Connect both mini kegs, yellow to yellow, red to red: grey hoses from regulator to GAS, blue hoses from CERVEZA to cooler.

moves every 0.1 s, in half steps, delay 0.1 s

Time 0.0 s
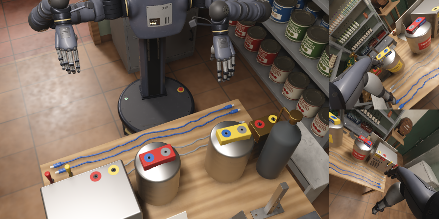C553 R417736490500600500521500402096t515488623i521606624m504606625r487607622l472604602e369742553 L552749491500600500479500598096t515512623i521394624m504394625r487393622l472396602e604735562

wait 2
R503500497499500497500
R509502495501502494500
R514504493501504487500
R520504489501506483500
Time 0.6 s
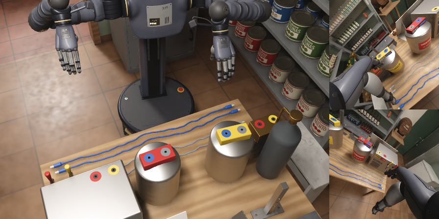C553 R419736489503600500520499402096t515488623i521606624m504606625r487607622l472604602e369742553 L552749491500600500479500598096t515512623i521394624m504394625r487393622l472396602e604735562

R524506485501508478500
R530506483503508475500e504512491
R535506481503510469500e501520492
R538506478506512463500e501520494
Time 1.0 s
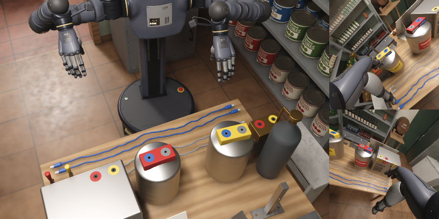C553 R425737486521598501514498401096t515488623i521606624m504606625r487607622l472604602e369744552 L552749491500600500479500598096t515512623i521394624m504394625r487393622l472396602e604735562

R541504477507514459500e500520496
R542502475510516454500e503518493
R544500471514518449500e503520493
R544498471516520444500e499526497
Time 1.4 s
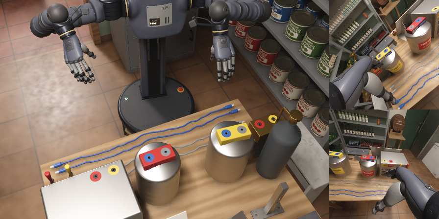C553 R435738480551586503503501400096t515488623i521606624m504606625r487607622l472604602e369748551 L552750491500600500479500598096t515512623i521394624m504394625r487393622l472396602e604735562

R545494474518520440500e499528497
R544484485522514437500e498528499
R547468503521506433500e497530503 Le500500500
R546452521521498428500e495530511
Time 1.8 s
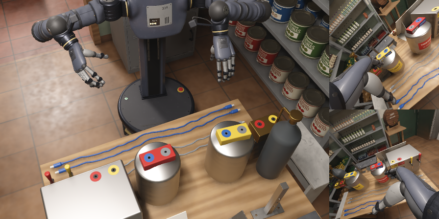C553 R446734476584554505495517402096t515488623i521606624m504606625r487607622l472604602e370753550 L552749491500600500479500598096t515512623i521394624m504394625r487393622l472396602e604735562

R536442527525494426500e495530511
R521432527528494423500e491528516
R507428523533494421500e493528515
R488424517538494421500e493530516
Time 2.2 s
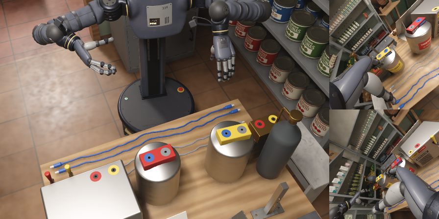C553 R454718481599498513513534407096t515488623i521606624m504606625r487607622l472604602e368760552 L552750491500600500479500598096t515512623i521394624m504394625r487393622l472396602e604735562

R472424509541496418500e490526522
R453428503546496418500e489524524
R437434494548494417500e489522526
R426446484550494417500e492524523
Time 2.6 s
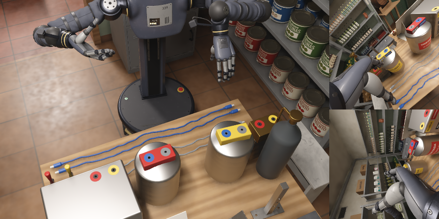C553 R445700483578437505542545421096t515488623i521606624m504606625r487607622l472604602e366766556 L552749491500600500479500598096t515512623i521394624m504394625r487393622l472396602e604735562

R416462473555496417500
R409478468557494418500
R405496464558494419500
R406514460558494421500
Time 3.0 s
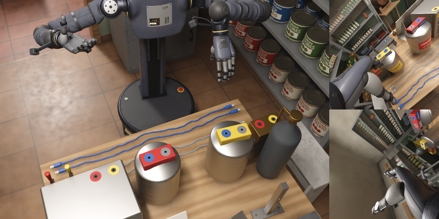C553 R424691476527407474571538441096t515488623i521606624m504606625r487607622l472604602e364770562 L552749491500600500479500598096t515512623i521394624m504394625r487393622l472396602e604735562

R411532458559496421500
R418552459561496422500
R427568463561496427500e489500530
R433580470561498427500
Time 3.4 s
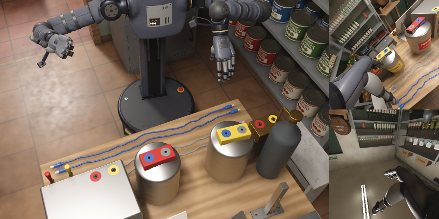C553 R403701465478427435589512456096t515488623i521606624m504606625r487607622l472604602e362771569 L552749491500600500479500598096t515512623i521394624m504394625r487393622l472396602e604735562

R420588477560506424500
R398590487558516421500
R385592501555522422500e499520522
R391596519553524425500e497516525
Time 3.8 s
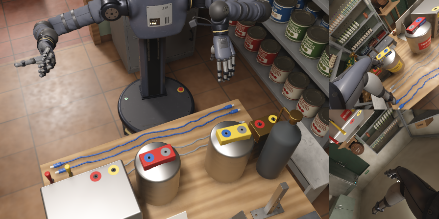C553 R382722461446484418584481449096t515488623i521606624m504606625r487607622l472604602e361773574 L552749491500600500479500598096t515512623i521394624m504394625r487393622l472396602e604735562

R406598534552524429500e497514525
R416594546548524432500e498520528
R421590554544526436500e500518524
R419588562541530442500e502522525
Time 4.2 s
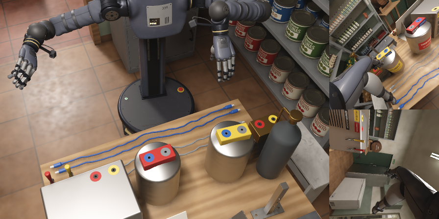C553 R362745470440544433557465426096t515488623i521606624m504606625r487607622l472604602e360778580 L552749491500600500479500598096t515512623i521394624m504394625r487393622l472396602e604735562

R423582569538530445500e502520525
R434574573535528448500e502518525
R445568574533526451500e502514521
R454560574530526457500e502514521
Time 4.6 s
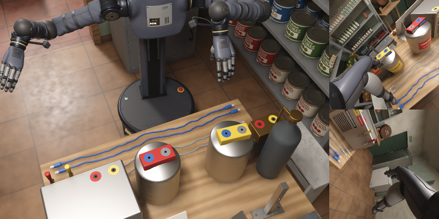C553 R347764486455581461526471408096t515488623i521606624m504606625r487607622l472604602e361782585 L552749491500600500479500598096t515512623i521394624m504394625r487393622l472396602e604735562

R463554573529524460500e502512521
R471546570525520463500e503512519
R478540564521518468500e503510519
R483534558519516471500e503508517
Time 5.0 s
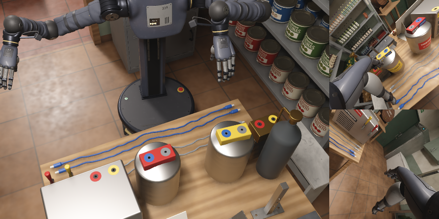C553 R341776503478596484503485401096t515488623i521606624m504606625r487607622l472604602e362786590 L552749491500600500479500598096t515512623i521394624m504394625r487393622l472396602e604735562

R488528552518512475500e502506514
R491522544513510480500e501506512
R495516535511508485500e502506510
R497510527508506488500e501502507
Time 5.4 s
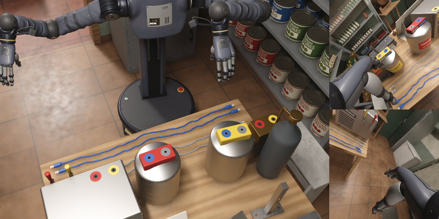C553 R339782514494600496493496400096t515488623i521606624m504606625r487607622l472604602e362788593 L552749491500600500479500598096t515512623i521394624m504394625r487393622l472396602e604735562

R498506519506504492500
R500504511504502495500
hold
hold
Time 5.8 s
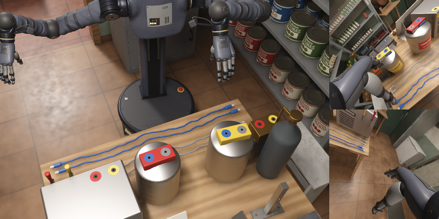C553 R339784518500600500490500401096t515488623i521606624m504606625r487607622l472604602e363788594 L552749491500600500479500598096t515512623i521394624m504394625r487393622l472396602e604735562

hold
B506500504
B519500514
B534501525
R506502487 L508508488 B546501534
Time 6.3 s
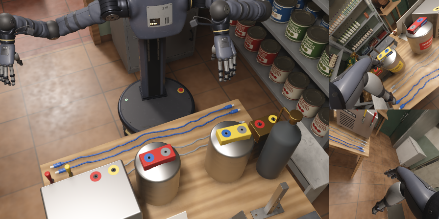C553 R341783513500600500492500400096t515488623i521606624m504606625r487607622l472604602e364788589 L554748490500600500478501597096t515512623i521394624m504394625r487393622l472396602e606735560

B552502538
B552502538
R501498503 B545501532
B532501522
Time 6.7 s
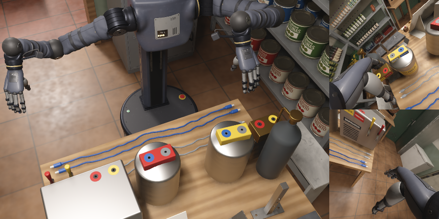C553 R361784475500600501503501400096t515488623i521606624m504606625r487607622l472604602e374788555 L576750476500600501467500594096t515512623i521394624m504394625r487393622l472396602e618735553

R495498506 B516500512
R493498510 L492494507
hold
hold
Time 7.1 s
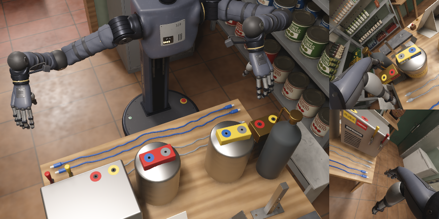C553 R369784461500600501507501400096t515488623i521606624m504606625r487607622l472604602e379788541 L584750471500600501463499593096t515512623i521394624m504394625r487393622l472396602e623735550

hold
hold
hold
R499498502
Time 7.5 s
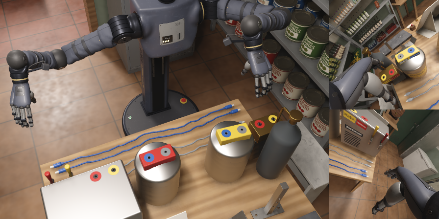C553 R369784462500600500507500400096t515488623i521606624m504606625r487607622l472604602e379788542 L583750471500600500463500593096t515512623i521394624m504394625r487393622l472396602e623735550

hold
hold
hold
R500492500e500494500 L500494500e500494500
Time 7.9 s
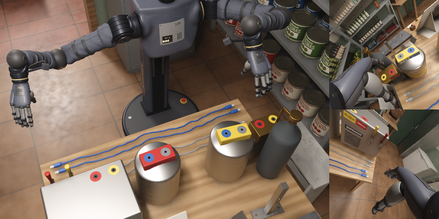C553 R368783462500600500507500400096t515488623i521606624m504606625r487607622l472604602e379788542 L583749472500600500463500593096t515512623i521394624m504394625r487393622l472396602e623735550

R499478502e500478500 L499478502e500478500
R499462502e500462500 L499460502e500462500
R502454501e500456500 L500454500e500456500
R502458501e500458500 L502458501e500458500
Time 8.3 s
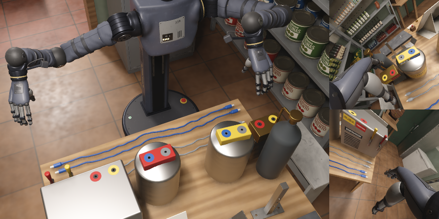C553 R368779462500600500507500400096t515488623i521606624m504606625r487607622l472604602e379784542 L583745472500600500463500593096t515512623i521394624m504394625r487393622l472396602e623730550

R500468500e501466503 L502468501e502466501
R500484500 L500484500e502482501
hold
hold
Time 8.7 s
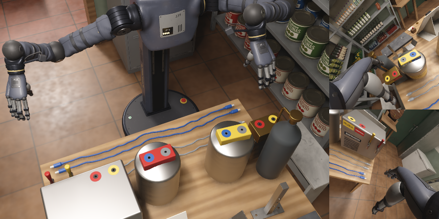C553 R368772462500600500507500400096t515488623i521606624m504606625r487607622l472604602e379776542 L583738472500600500463500593096t515512623i521394624m504394625r487393622l472396602e623723550

hold
hold
hold
R500500500 Lr500501500
Li501500500m501500500r500518501l500505503
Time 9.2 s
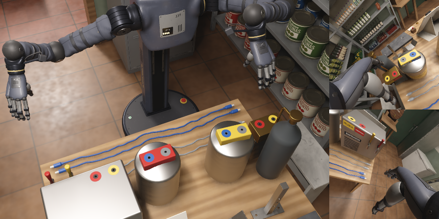C553 R369772462500600500507500400096t515488623i521606624m504606625r487607622l472604602e379776542 L583738472500600500463500593096t515512623i521394624m504394625r487393622l472396602e623723550

Li502500500r501548490l503533506
Li502500500m502500500r502562461l507560489
Lr502543450l507557460
Lr501517459l502529455
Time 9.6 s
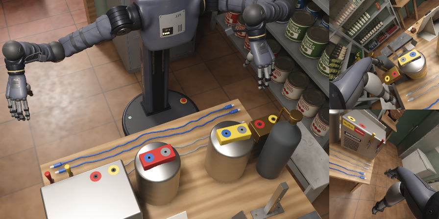C553 R368772462500600500507500400096t515488623i521606624m504606625r487607622l472604602e379776542 L583738471500600500463500593096t515512623i523395624m506394625r489453597l477446601e623723550

Lr501503484l500504471
Lr500500497l500498489
Lr500500496l501500496
Rr500499500
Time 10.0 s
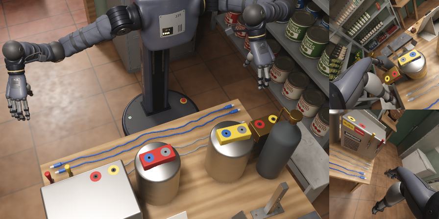C553 R368772462500600500507500400096t515488623i521606624m504606625r487607622l472604602e379776542 L583738471500600500463500593096t515512623i523394624m506394625r490460570l478461561e623723550

Ri501500500m501500500r500482501l500495503 Lr500500498
Ri502500500r501452490l503467506 Lr500500499
Ri502500500m502500500r502438461l507440489
Rr502457449l507443460
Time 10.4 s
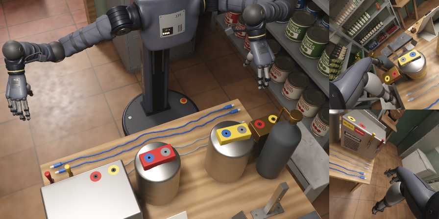C553 R368772462500600500507500400096t515488623i522605624m505606625r488584622l473594607e379776542 L583738471500600500463500593096t515512623i523394624m506394625r490460567l479461560e623723550

Rr501483462l502471455
Rr501498481l500496471
Rl500502489
R501502498t500503501i500494501m500497500r500500495l501500496 L502502501t500497501i501506501m500503500
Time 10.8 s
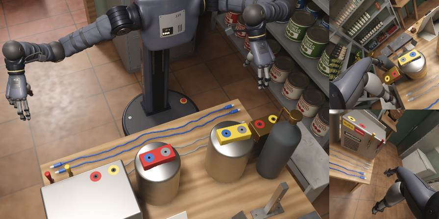C553 R368772462500600500507500400096t515488623i523606624m506606625r490540569l478539563e379776542 L583738472500600500463500593096t515512623i523394624m506394625r490460566l479461560e623723550

R506518487500498500500t500511501i500485501m500488500 L503522503t500489501i501515501m500512500
R510540474497494501500t500512501i501486501m500488500 L506546507t500488501i500514501m500512500
R512568468496490500500t500513500i501489500m500488500 L510572511t500487500i500511500m500512500
R511590470495486502500t500511500i500489500m500488500 L513590515t500489500i500511500m500512500
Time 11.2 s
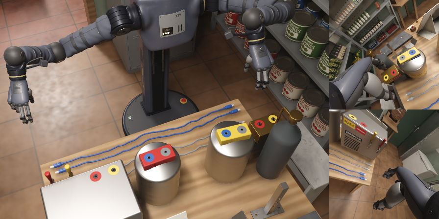C553 R370778458499600499510499401079t515499624i524591626m506595625r490540566l479539560e380778542 L584744473500600500463500593079t515501624i524409626m506405625r490460566l479461560e624726551

R509602475493486501500t500513500i500489500m500488500 L511600518500498500500t500487500i500511500m500512500
R505606480491486500500t500514500i500489500m500488500 L511600520t500486500i500511500m500512500e524548530
R505606478493486501500t500511500i500488500m500488500 L511600520t500489500i500512500m500512500e522540534
R508602473495488502500t500510500i500489500m500488500 L511600520498500499500t500490500i500511500m500512500
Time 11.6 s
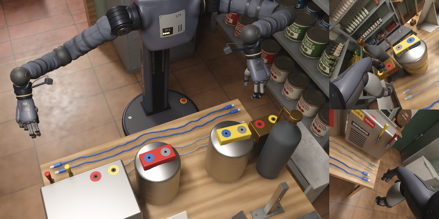C553 R371800453499600494520495402049t515515624i524577626m506580625r490540566l479539560e384787546 L587766476500600500462500593049t515485624i524423626m506420625r490460566l479461560e630737557

R515592456497488501500t500509500i500494500m500495500 L510600522t500491500i500506500m500505500
R523582440499486502500t500503500i500497500m500495500 L510598522t500497500i500503500m500505500
R528564423504488502500t500503500m500497500 L510600522t500497500m500503500
R533548412505490502500t500508498i499495498m500495498l500500499 L510600522t500492498i499505498m500505498r500500499l500500499
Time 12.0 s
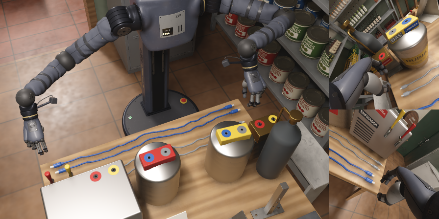C553 R375820442499600494530494405032t515523625i524569626m506571625r490540566l479539560e387791542 L589788481501600499462501593032t515477625i524431626m506429625r490460566l479461560e633747564

R538530405504492502500t500502500i500500499m500499500 L510600522503500499500t500498500i500500499m500501500e505538524
R541520404504492502500i500501500 L511598520i500499500e502536521
R538512405502494501500 L510594518501500498500e501534518
R537508409502496501500 L511592514l501500501e498536514
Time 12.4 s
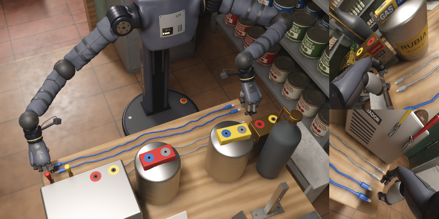C553 R383827421498600498537499407028t515526624i524568625m506569625r490540566l478539559e390786523 L591810486501600501462500593028t515474624i524432625m506431625r490460566l478461559e635756569

R534504419502496501500l501500500 L512580508e496530509
R530502428500496500500 L513568501
R524500447 L510548498501500498500
R516500470498498499500 L505528498
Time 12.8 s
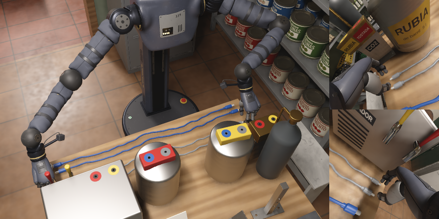C553 R390828405498600499539500408028t515525624i524568625m506569625r490540566l479539559e402780503 L594826487502600501462500593028t515475624i524432625m506431625r490460566l479461560e634762571

R506500487 L503510499
L500502500
hold
hold
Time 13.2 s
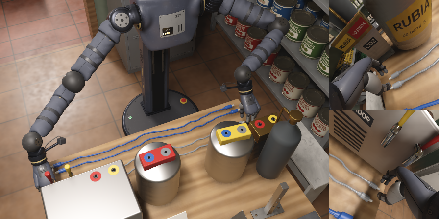C553 R391828402498600499540500408028t515525624i524568625m506569625r490540566l479539559e406778498 L594829486503600501462500593028t515475624i524432625m506431625r490460566l479461560e634764571

R500500500 L501502498
R508512497 L497512492
R515526496502502501500 L492524483
R518538495 L491536481
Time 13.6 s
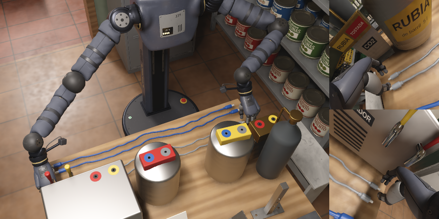C553 R392830402498600499540500408028t515525624i524568625m506569625r490540566l479539559e406778497 L594830485503600501462500593028t515475624i524432625m506431625r490460566l479461560e633765570

R516544494499502502500 L495542482
R512542497 L496542489
R506534501 L498534495
R502522501 L499524497
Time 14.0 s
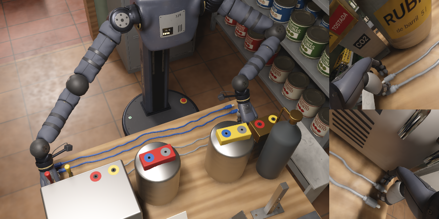C553 R395839401497600499539500408028t515525624i524568625m506569625r490540566l479539559e410781496 L592839482503600501462500593028t515475624i524432625m506431625r490460566l479461560e630769567

R500510500 L501512498
R501504498 L500506500
hold
L499500502
